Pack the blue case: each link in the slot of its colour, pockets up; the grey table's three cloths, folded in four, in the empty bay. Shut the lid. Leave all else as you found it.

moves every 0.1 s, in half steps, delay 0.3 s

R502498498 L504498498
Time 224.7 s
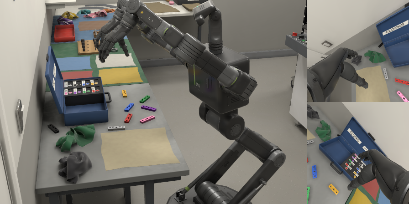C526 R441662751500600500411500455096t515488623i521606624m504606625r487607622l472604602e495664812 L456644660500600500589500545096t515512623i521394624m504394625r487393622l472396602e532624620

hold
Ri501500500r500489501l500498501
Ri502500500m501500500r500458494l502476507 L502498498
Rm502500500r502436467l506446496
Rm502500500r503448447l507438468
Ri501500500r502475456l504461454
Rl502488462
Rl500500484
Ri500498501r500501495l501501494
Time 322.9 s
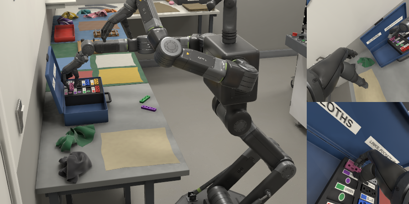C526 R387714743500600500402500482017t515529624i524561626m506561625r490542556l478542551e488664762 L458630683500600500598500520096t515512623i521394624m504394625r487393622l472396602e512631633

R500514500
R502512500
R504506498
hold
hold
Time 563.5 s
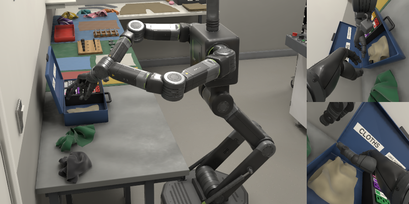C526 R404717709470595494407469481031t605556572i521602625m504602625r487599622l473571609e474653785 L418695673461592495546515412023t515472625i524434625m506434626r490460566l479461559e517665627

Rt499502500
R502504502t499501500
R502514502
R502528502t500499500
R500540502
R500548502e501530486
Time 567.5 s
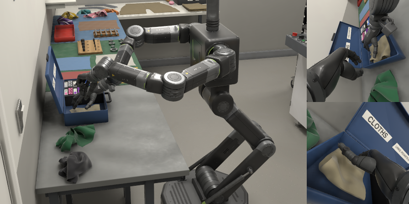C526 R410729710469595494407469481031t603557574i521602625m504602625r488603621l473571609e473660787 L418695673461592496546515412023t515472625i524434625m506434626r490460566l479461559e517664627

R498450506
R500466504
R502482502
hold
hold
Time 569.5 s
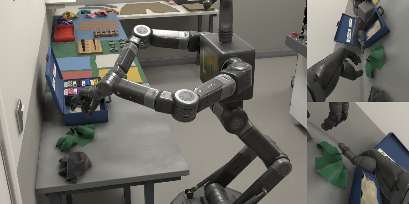C526 R418712665470595495407469481031t603557574i521602625m504602625r488603621l473571609e482649747 L427695627461592496546515412023t515472625i524434625m506434626r490460566l479461559e526665584

B500506500
hold
hold
hold
hold
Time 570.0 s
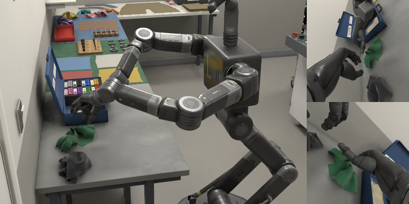C526 R420712654470595494407469481031t603557574i521602625m504602625r488603621l473571609e485649734 L430695616461592496546515413023t515472625i524434625m506434626r490460566l479461559e529664570

hold
hold
hold
R502496504t500498502i502500500m502500500r500495501l503496499
R508492508494500500500t489476525i503494500m502494500r501451486l506471480 L500500506500498498500t500506500i500494500m500494500
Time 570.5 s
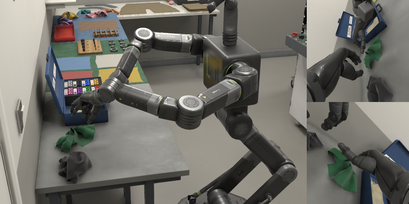C526 R420712654470595494407469481031t603557574i521602625m504602625r488603621l473571609e485649733 L430695616461592496546515413023t515472625i524434625m506434626r490460566l479461559e529665570

R513484513488500501500t465460542i502488500m502489500r502437453l506467455 L500506508502496496500t500510500i500490500m500490500
R519478523482502503500t434455545i501489500m501488500r502452444l505477453 L497508512502494496500
R523472527476502503500t423468527i500489500m500488500 L497510514502494494500
R527468531472502503500i500489500m500488500 L495510516502494492500
R531466531468502503500t472494500i500489500m500488500 L495514516502492492500
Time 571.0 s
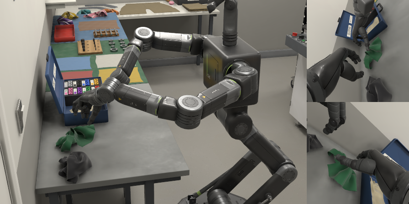C526 R422710656469595489407468483051t583528607i524593626m506595625r489545593l473537578e485649736 L429696617463593496548515414037t515479625i524427625m506427626r490460566l479461559e528665571

R533466532468502503500t492499499i500496500m500495500e515504573 L495516518504490492500
R533468532468502503500t498504499i500496500m500496500 L495518516504490490500
R533468532468502501500t499509500i500498500 L493518518504490490500
R535476532470504499500t500506500i500499500m500499500 L493520520504490490500
R538482534470506497500t500506500i500496499m500496499r500500499l501500499 L491520520504488490500
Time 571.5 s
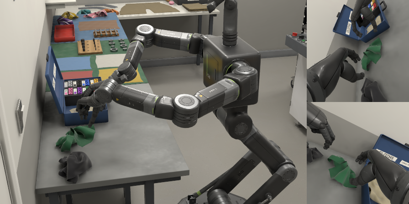C526 R428702663467588466407463494060t515505625i524580626m506580626r490541566l478539560e487650753 L428700621470595496555514418043t515482625i524424625m506424626r490460566l479461559e526665574

R542490534470508495500t500501500i500499500m500499500r500499500l501500500 L491520518505488488500
R545494532470510493500t500502500i500499500m500499500 L493520518505490488500
R545496530472510491500t501511499i500496500m500496499r500500499l500501499e522520543 L493520520504490490500
R545498532472510491500t500503500i500501500m500501500r501500500l500501500e524520541 L493520518504488490500
R545498532470510491500r500500501e526520541 L493518516504490490500
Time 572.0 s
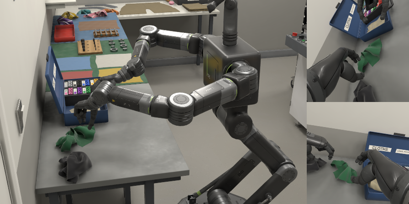C526 R437697670467577446407466509048t515513625i524576625m506576625r490540566l479539559e492655770 L426706625480598498564512424043t515482625i524424625m506424626r490460566l479461559e522666579

R547498532470510491500r500500501l500500501e530526545 L495518514502490490500
R547498530472510491500e530526541 L495518516502490492500
R547498530472510491500e530524537 L495514514502492494500
R547498530472510491500 L496512510504494494500
R545498530470510491500 L498510508504494494500
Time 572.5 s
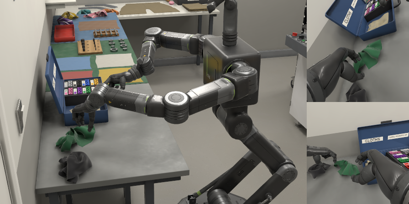C526 R449697678467564431406478524046t515517625i524577625m506577625r490540566l479540559e498661781 L424712630489599500571508430043t515482625i524424625m506424626r490460566l479461559e518668585

R543496528472510493500 L498506508502494494500
R539498524476510493500 L500506506
R533498520480508493500 L500506504500498498500
R523498513486504495500 L500506504502496498500
R518498507490502498500 L500504504502496496500
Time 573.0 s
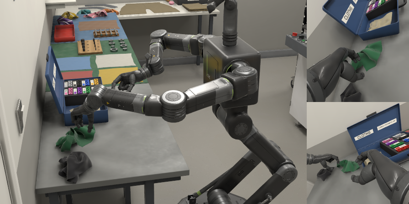C526 R459696686465549420407493537046t515516625i524577625m506577625r490540566l478539560e507667791 L422715633494600502576506435043t515482625i524424625m506424626r490460566l479461559e516669590

R510498502
hold
hold
hold
hold
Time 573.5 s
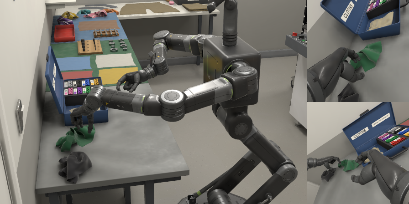C526 R463696689464542417408500540046t515516625i524577625m506577625r490540566l478539560e511670795 L422717634497600503577505436043t515482625i524424625m506424626r490460566l479461559e515669592

L502498498
R502498496 L502498494
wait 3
R504498498 L502508500
L500522500
L500540502
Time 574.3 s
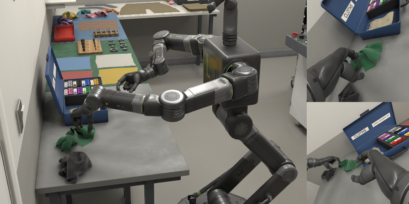C526 R463696688464542417408500540046t515516625i524577625m506577625r490540566l478539560e511670795 L422717633496600503577505436043t515482625i524424625m506424626r490460566l479461559e515669592

L500552502
L500560504e497524520
L498556502
L500546500498500500500
L502532500
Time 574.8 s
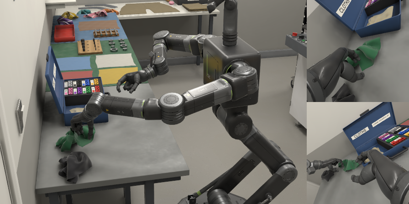C526 R464696688464542417408500540046t515516625i524577625m506577625r490540566l478539560e511670795 L422726634497600503577505436043t515482625i524424625m506424626r490460566l479461559e515673594

L504514498
hold
L502500498
Lt501501500
L502500500
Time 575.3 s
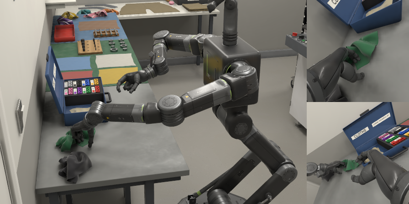C526 R464696688464542417408500540046t515516625i524577625m506577625r490540566l478539560e511670795 L421735634497600502577504436043t515482625i524424625m506424626r490460566l479461559e514677597

Lt500494500i500505500m500506500
Lt500494500
Li500505500m500506500
Lt500495500i500505500m500506500
Lt500495500i500505500m500506500
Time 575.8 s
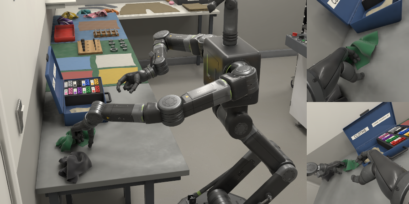C526 R464696688464542417408500540046t515516625i524577625m506577625r490540566l478539560e511670795 L421735634497600502577504436039t515481625i524426625m506427626r490460566l479461559e514677598

Lt500495500i500505500m500506500
Lt500494500i500505500m500506500
Lt500494500i500505500m500506500
Lt500493500i500505500m500506500
Lt500493500i500505500m500506500
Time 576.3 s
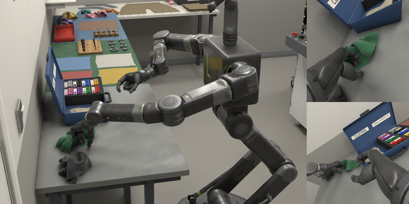C526 R464696688464542417408500540046t515516625i524577625m506577625r490540566l478539560e511670795 L421735634497600502577504436025t515475625i524434625m506436626r490460566l479461559e514677598

Lt500493499i500505500m500506499
Lt500492499i500505500m500506499
Lt500493500i500506500m500506500
Lt500495500i500506500m500505500
Lt500495500i500506500m500505500
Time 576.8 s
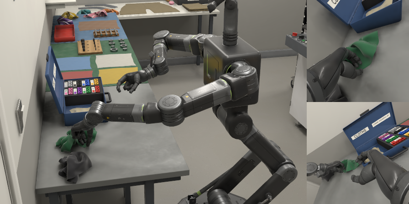C526 R464696688464542417408500540046t515516625i524577625m506577625r490540566l478539560e511670795 L421735634497600502577504436009t515467625i524442626m506445625r490460566l479461559e514677598

Lt500493499i500506499
Lt500493500i500506499m500503500
Lt500492499
Lt500492499
Lt501486495i498505498m499507496r500500499
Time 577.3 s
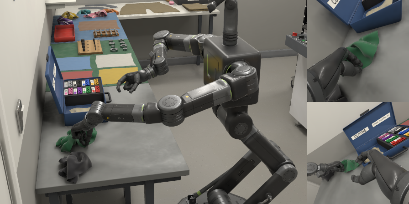C526 R464696688464542417408500540046t515516625i524577625m506577625r490540566l478539560e511670795 L421735634497600502577504436000t515461625i524450626m507451626r490460566l479461559e514677598

Lt503476490i496509496m498511493r500500497l500500498
Lt504466484i495514493m497515490l501500497
Lt504466485r500500497
Lm497514492r500500497l501499497
Li496515493r500500497
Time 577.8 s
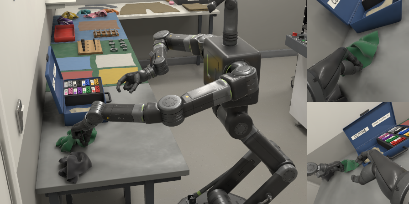C526 R464696688464542417408500540046t515516625i524577625m506577625r490540566l478539560e511670795 L421735634497600502577504436000t515459625i523453624m507453626r490460564l479461558e514677598

Lr500500497l500500498
Lm498514491r500500497l500500498
Li494513493l500500498
L502496498i494512494r500499497l500499498
L502488498
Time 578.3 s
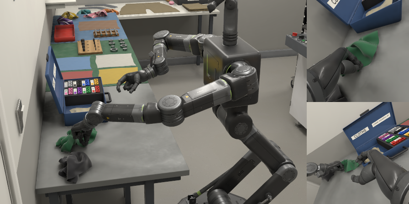C526 R464696688464542417408500540046t515516625i524577625m506577625r490540566l478539560e511670795 L421735634497600502577504436000t515456625i525453624m506453626r490460560l479460554e514677598

L502476498l500499499
L502466498r499499499l500499499
L502470498l500499499
R502498498 Lr500498499
Lt499502500i498497501m500497500r500499501l501500501
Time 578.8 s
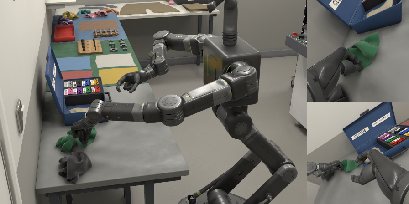C526 R463696688464542417408500540046t515516625i524577625m506577625r490540566l478539560e511670795 L421732634497600502577504436000t516455625i525452625m507453625r490459557l478459552e514677597

L502498498r500501505l501501504
Lt499501499r500502507l501502506
Lr500502506l500502506
Lt500496498i500502499m500501499
Lt500495499r500500501l500500501
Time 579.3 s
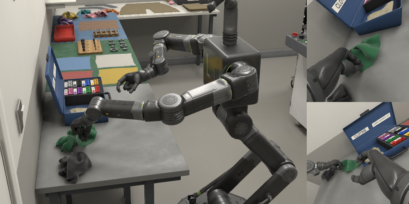C526 R463696688464542417408500540046t515516625i524577625m506577625r490540566l478539560e511670795 L421730634497600502577504436000t515458625i524449626m507450626r490459559l479459554e514675596

Lt500496499
Lt500496499i499502499
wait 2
L502498500500496498500t500497499m499501500
L502496500498492498500t500503499i500497500m499495500
L502496500t500514500i502487501m500487501r500500501l500500501
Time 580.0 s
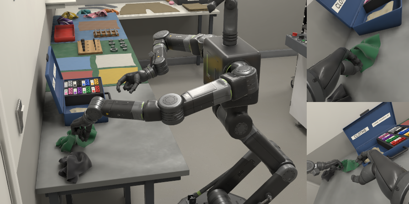C526 R463696688464542417408500540046t515516625i524577625m506577625r490540566l478539560e511670795 L421730634497600502577504436000t516457625i524449626m507450625r490460564l479461558e514675596

Lt500519500i502480500m500482501r500500502
L500498502t500521500i500481500m500482500
L496498506t499513500m500487499l501500501
L494498508r500500501
L494498506t500502500i499498500
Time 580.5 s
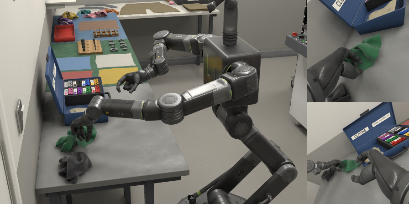C526 R463696688464542417408500540046t515516625i524577625m506577625r490540566l478539560e511670795 L421729634498600501579503439021t515471625i525434626m506435626r490460565l478461559e514674596

L496500504
hold
L502504500
L502506498
L502508498
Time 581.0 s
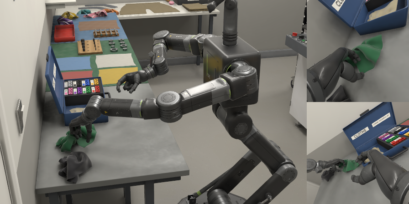C526 R463696688464542417408500540046t515516625i524577625m506577625r490540566l478539560e511670795 L419730636498600501579502439040t515481624i524426626m506426625r490460566l479461559e513674600

L502508500
L504510500
L504512498
L504510496
L502508498
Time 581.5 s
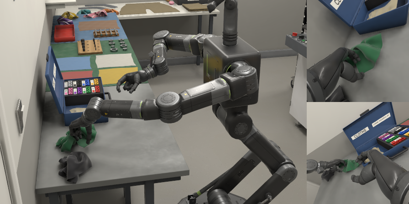C526 R463696688464542417408500540046t515516625i524577625m506577625r490540566l478539560e511670795 L419732636498600501579503439040t515481624i524426626m506426625r490460566l479461559e513675601

L502506498
hold
L502500498
hold
hold
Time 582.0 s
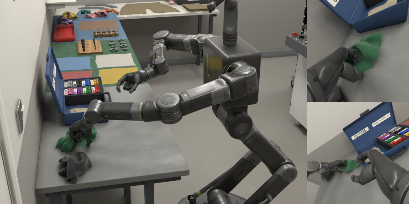C526 R463696688464542417408500540046t515516625i524577625m506577625r490540566l478539560e511670795 L419735636498600501579503439040t515481624i524426626m506426625r490460566l479461559e513677601

Lt500497500i500504500m500502500
Lt500494500i500506500m500504500
Li500506500
Li500506500m500504501
L502500500t500495500i500506500m500504501
Li500506500m500505500
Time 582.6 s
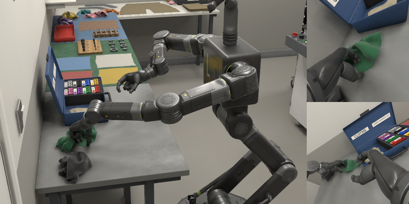C526 R464696688464542417408500540046t515516625i524577625m506577625r490540566l478539560e511670795 L419735635498600501579502439034t515478624i524430626m506428625r490460566l479461559e513677602

Lt500495500i500506500m500506500
Lt500495500i500506500m500506500
Lt500494500i500506500m500505500
Lt500494500i500507500m500506500
Lt500494500i500507500m500506500
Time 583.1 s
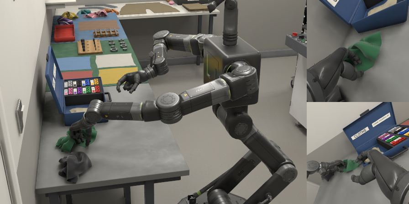C526 R464696688464542417408500540046t515516625i524577625m506577625r490540566l478539560e511670795 L419735635498600501579502439021t515473625i524439626m506435626r490460566l479461559e513677602

Lt500493499i500507499m500506499
Lt500493499i500507498m500506499
Lt500493500m500506500
Lt500495500i500503499
Lt500495500m500505500
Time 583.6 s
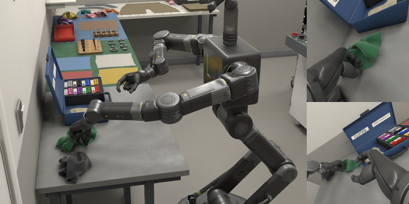C526 R463696688464542417408500540046t515516625i524577625m506577625r490540566l478539560e511670795 L419735635498600501579502439004t515466625i524449626m506444625r490460566l479461559e513677602

Lt500492500m500505500
hold
Lt500492499
Lt500488496i498504499m500505497
Lt502478492i497509497m499510495r500500497l500500498
